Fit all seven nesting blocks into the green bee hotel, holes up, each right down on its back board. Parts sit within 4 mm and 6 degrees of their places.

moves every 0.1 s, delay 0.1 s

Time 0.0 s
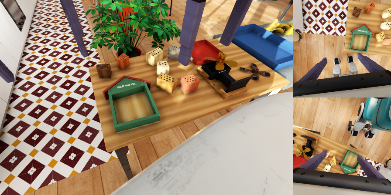C550 R534547324500600501417500445128e604495302 L451545310500600500583500555128e414491246 E466550

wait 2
R501500502500503501500
R504500505500507502500
R506500508500511502500
R508500511500515503500e508507496
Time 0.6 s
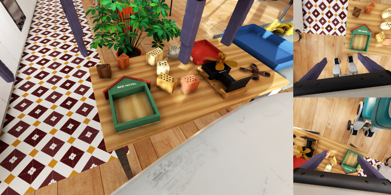C550 R535547326498600501413498451128e606497302 L451545310500600500583500555128e414491246 E466550

R510501513500519504500e510510495
R512502516499522505500e512514495
R513504517498525506500e512517496
R514507519497529506500e513520497
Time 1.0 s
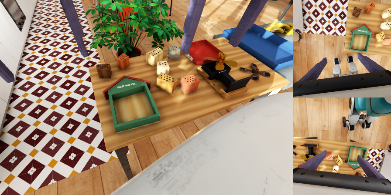C550 R540547332491600501403491479128e611503300 L451545310500600500583500555128e414491246 E466550

R515509519495531506500e512523498
R515512520494532506500e510525500
R513515520493533506500e508527502
R510519520491534505500e506528504
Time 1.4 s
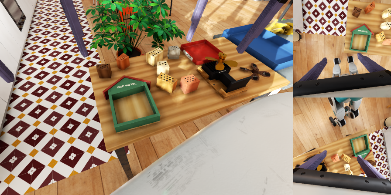C550 R546552340481598499406482528128e616515300 L451545310500600500583500555128e414491246 E466550

R506522519490534504500e502529508
R502524518489533503500e500531510
R497525517488532502500e496529513
R492526517488531501500e492526516
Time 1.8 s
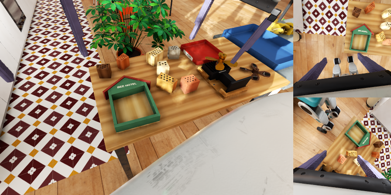C550 R548562349472596495434484573128e616528304 L451545310500600500583500555128e414491246 E466550

R488527516488530499500e488525517
R485525515488529497500e485521519 Le500497500
R482523514489527495500e482516521
R479520515490527494500e479512523
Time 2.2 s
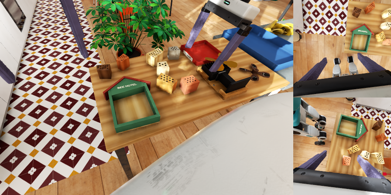C550 R543574355471595490471501596128e609538313 L451546310500600500583500555128e414491246 E466550

R478518514492525492500e478508521
R480514513495523491500e478501520
R481511512497521491500e478498518
R483507512498520491500e478496517
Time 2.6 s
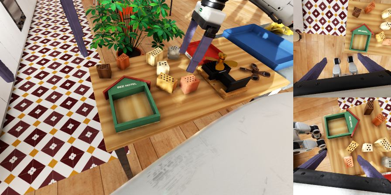C550 R533580362479597489509513599128e599539322 L451545310500600500583500555128e414491246 E466550

R485505512500518490500e479493515
R488502513502517491500e481491513
R490500512503515492500e483490511
R492498510503513493500e485491510
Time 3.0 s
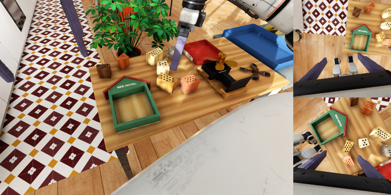C550 R527582367490599493538510592128e590535328 L451545310500600500583500555128e414491246 E466550

R494497509503512494500e487491507 Le500500501
R496498508503510495500e491492504
R497498507503507496500e493494503
R498498504502504497500e495496502
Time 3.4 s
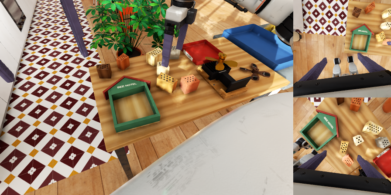C550 R525581371498600498553502585128e585532330 L451545310500600500583500555128e414491246 E466550

R499499502501502499500
hold
R501500500
hold
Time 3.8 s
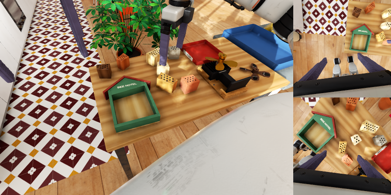C550 R524581372500600500556500583128e585532331 L451545310500600500583500555128e414491246 E466550

hold
R500503500500495500476 L495500497
R500507500500488500500 L489500492
R499514500500475500500 L479500485
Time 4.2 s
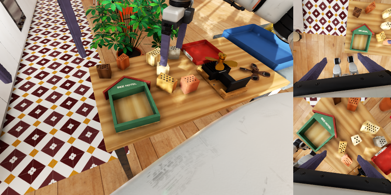C550 R524582372500600500548500588114e585532331 L449545309500600500583500555128e412491245 E466550

R498521499500462500500 L470500479
R498526499500455500500 L464500475
R498527499500452500500 L463500474
R498527499500451501500 L463500474
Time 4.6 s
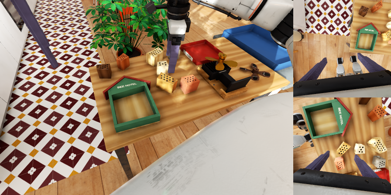C550 R524593372500600500486500599104e585536330 L434545299500600501583500555128e399493233 E466550

R498527499500451501500 L464500474e478504469
R498526499500452500500e501504499 L464500475e481503470
R498524499500457500500 L467499477e483505472
R498516500500469501500 L475500483
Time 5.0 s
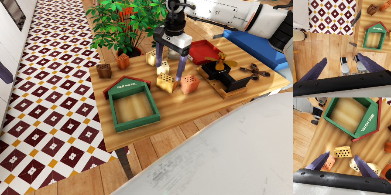C550 R523604371500600500425500566104e586538330 L418545288500600501583499555128e390495220 E466550

R500509500500483501500 L485500490
R501504501500493500500 L494500496
R500501500
L500500500
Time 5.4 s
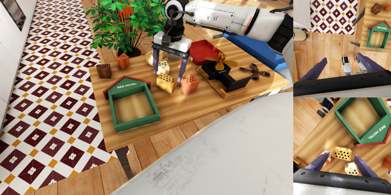C550 R523607371500600500415500553104e586539330 L414545285500600500583500555128e388496217 E466550

hold
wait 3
R500503500
R499507500
R499514499
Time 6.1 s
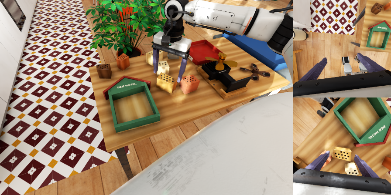C550 R523607371500600500415500553104e586540330 L414545285500600500583500555128e388496217 E466550

R500519499
R500516500
R500510500
hold
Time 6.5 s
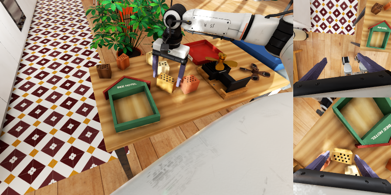C550 R522614371500600500415500553104e585542330 L414545285500600500583500555128e388496217 E466550

hold
R500500501
hold
R500500500500500500460
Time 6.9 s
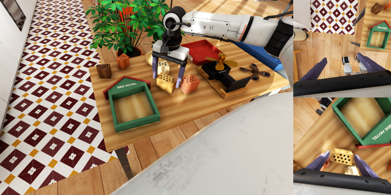C550 R522615371500600500415500553104e585542330 L414545285500600500583500555128e388496217 E466550

R500500500500500500460
R501500500500500500460
hold
hold
R500500500500500500460
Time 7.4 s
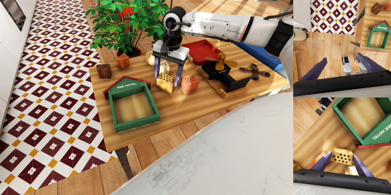C550 R523615371500600500415500553085e585542330 L414545285500600500583500555128e388496217 E466550

R499498500500500500490
R499490500500500500490
R498477499501502500490
R493458492501511500500
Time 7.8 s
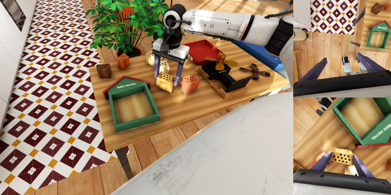C550 R522610371500600500416500554085e586540330 L414545285500600500583500555128e388496217 E466550

R486446483500522500500
R477457474500535500500
R470477468500545500500
R468491464499549500500e482495508
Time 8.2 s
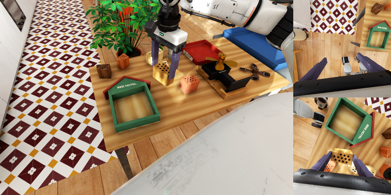C550 R513593360500600501452499588085e582536332 L414545285500600500583500555128e388496217 E466550

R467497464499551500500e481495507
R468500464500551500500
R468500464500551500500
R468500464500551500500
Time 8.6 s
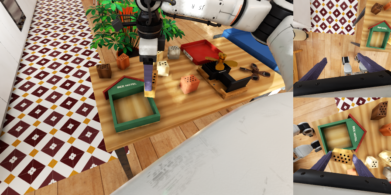C550 R498592345500600501526499597085e572535335 L414545285500600500583500555128e388496217 E466550

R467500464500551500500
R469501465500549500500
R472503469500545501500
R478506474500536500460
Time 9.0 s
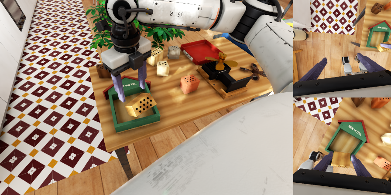C550 R485592330500600501584500555075e559536338 L414545285500600500583500555128e388496217 E466550

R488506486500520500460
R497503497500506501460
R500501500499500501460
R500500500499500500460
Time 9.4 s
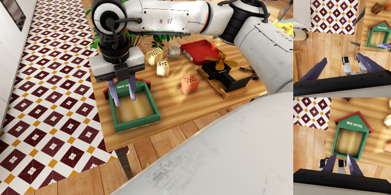C550 R482594326500600500592500539025e555536338 L414545285500600500583500555128e388496217 E466550

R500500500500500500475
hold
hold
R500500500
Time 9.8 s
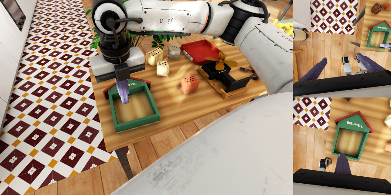C550 R482594326500600500592500539000e555536338 L414545285500600500583500555128e388496217 E466550

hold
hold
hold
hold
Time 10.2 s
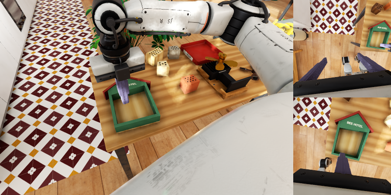C550 R482594326500600500592500539000e555536338 L414545285500600500583500555128e388496217 E466550

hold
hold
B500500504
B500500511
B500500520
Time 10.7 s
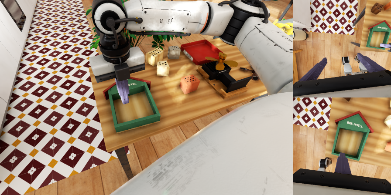C550 R482594326500600500592500539000e555536338 L414545285500600500583500555128e388496217 E466550

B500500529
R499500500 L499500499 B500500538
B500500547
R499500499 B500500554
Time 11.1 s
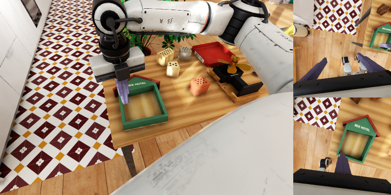C550 R481594326500600500592500539000e553536339 L414545285500600500583500555128e388496215 E466550

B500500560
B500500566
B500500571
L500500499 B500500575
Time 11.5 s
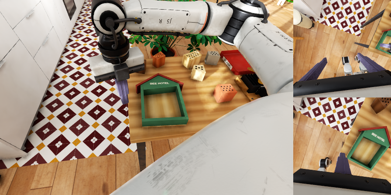C550 R481594326500600500592500539000e552536339 L414545285500600500583500555128e388496214 E466550

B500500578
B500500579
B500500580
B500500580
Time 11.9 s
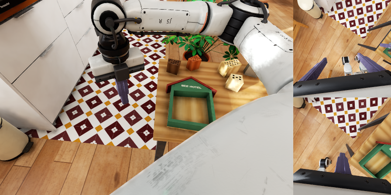C550 R481594326500600500592500539000e551536339 L414545285500600500583500555128e388496213 E466550

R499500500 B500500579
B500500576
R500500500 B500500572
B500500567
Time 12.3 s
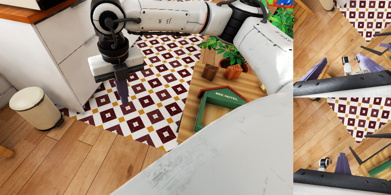C550 R481594326500600500592500539000e552536339 L414545285500600500583500555128e388496214 E466550

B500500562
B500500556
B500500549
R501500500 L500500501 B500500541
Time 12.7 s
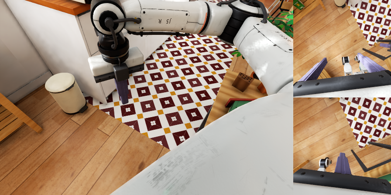C550 R481594326500600500592500539000e553536339 L414545285500600500583500555128e388496215 E466550

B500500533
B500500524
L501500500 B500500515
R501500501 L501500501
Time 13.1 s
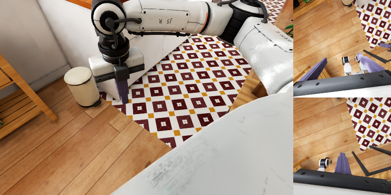C550 R481594326500600500592500539000e555536338 L414545285500600500583500555128e388496217 E466550

B504500497
B510500490
B518500484
B525499478
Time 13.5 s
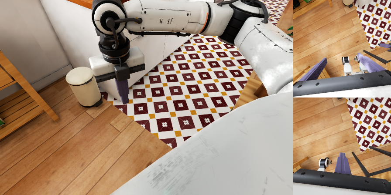C550 R482594326500600500592500539000e555537339 L414545285500600500583500555128e387496220 E466550

B532499472
R501500501 L501500501 B539499466
B545499461
B550498456
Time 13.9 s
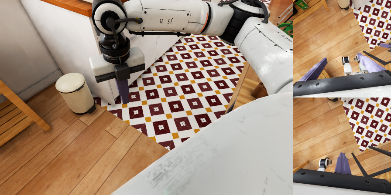C550 R482594326500600500592500539000e556536340 L414545285500600500583500555128e387496222 E466550

B554497451
B559497447
B563497444
R500501500 B566497442
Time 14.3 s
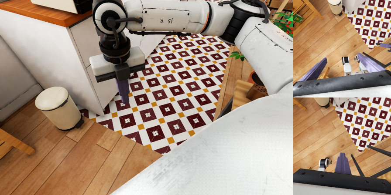C550 R482594326500600500592500539000e556536340 L414545285500600500583500555128e386496223 E466550

L500500501 B568496439
L501500501 B570496438
B570496437
B570496437
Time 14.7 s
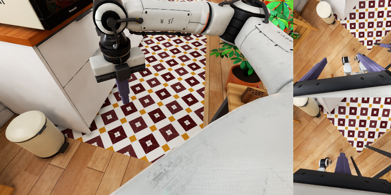C550 R482594326500600500592500539000e557536340 L415545286500600500583500555128e386496224 E466550

B570496438
B569496439
B566496441
B563496444
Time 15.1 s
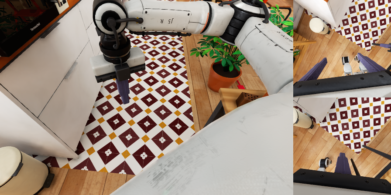C550 R482594326500600500592500539000e557536340 L415545286500600500583500555128e387496223 E466550

B559497448
B554498451
B550498455
B545498460
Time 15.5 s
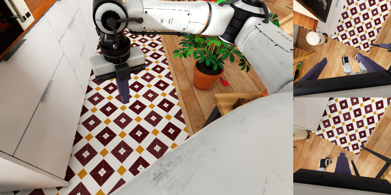C550 R482594326500600500592500539000e557536339 L415545286500600500583500555128e387496222 E466550

L500500500 B538499466
B531499472
R500499499 L500499498 B525499478
B518500484
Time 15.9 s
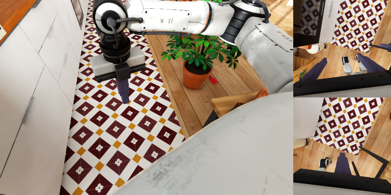C550 R482594326500600500592500539000e556536339 L414545286500600500583500555128e388496220 E466550

R499500500 L500500499 B511500490
hold
hold
B501500499
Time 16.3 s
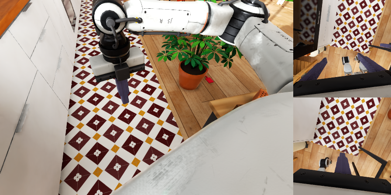C550 R482594326500600500592500539000e555536338 L414545285500600500583500555128e388496217 E466550

B503500498
B504500497
R500500500 B505500496
B505500495
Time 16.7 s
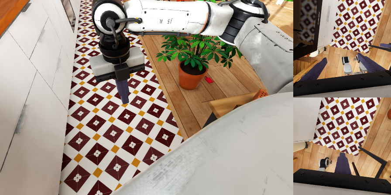C550 R482594326500600500592500539000e555536338 L414545285500600500583500555128e388496218 E466550

B506500495
B507500494
B507500493
B508500493
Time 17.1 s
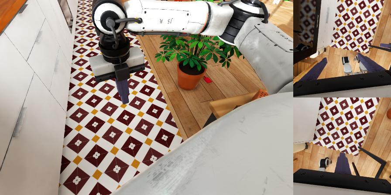C550 R482594326500600500592500539000e556536338 L414545285500600500583500555128e388496218 E466550

B509500493
R500500500 B509500492
B509500491
B510500491
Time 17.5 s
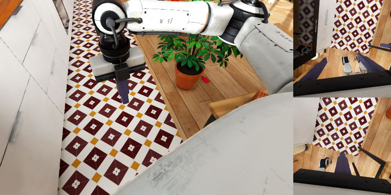C550 R482594326500600500592500539000e556536338 L414545285500600500583500555128e388496218 E466550

B510500491
B510500491
B511500491
B511500491
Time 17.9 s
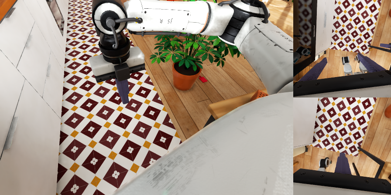C550 R482594326500600500592500539000e555536338 L414545285500600500583500555128e388496218 E466550

B511500491
B510500490
B510500490
B510500491
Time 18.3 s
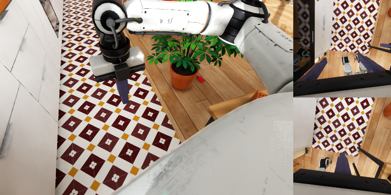C550 R482594326500600500592500539000e556536338 L414545285500600500583500555128e388496218 E466550

B510500492
B509500492
B509500492
B508500493
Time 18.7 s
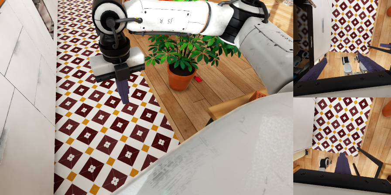C550 R482594326500600500592500539000e556536338 L414545285500600500583500555128e388496218 E466550

B508500493
B507500494
B506500494
B505500495
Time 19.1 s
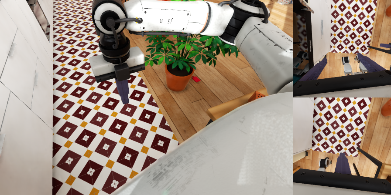C550 R482594326500600500592500539000e556536338 L414545285500600500583500555128e388496218 E466550

B505500496
B504500497
B503500498
B502500498
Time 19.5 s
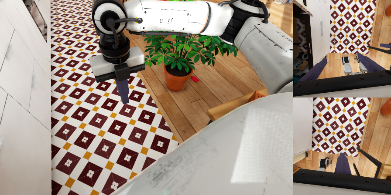C550 R482594326500600500592500539000e555536338 L414545285500600500583500555128e388496218 E466550

hold
hold
hold
hold
hold
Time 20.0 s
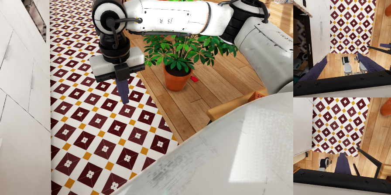C550 R482594326500600500592500539000e555536338 L414545285500600500583500555128e388496217 E466550

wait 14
R498501499
R495503498499499502500
R490506497498498503500e499509500
R485508495497498505500e496516499
R479511493496497507500e493522498
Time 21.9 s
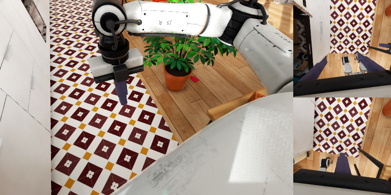C550 R478596325496600498591504541000e554540338 L414545285500600500583500555128e388496217 E466550

R475513492496497509500e494525497
R472515490495497510500e493530495
R470516489494498511500e494533493
R469518489493499512500e496535491
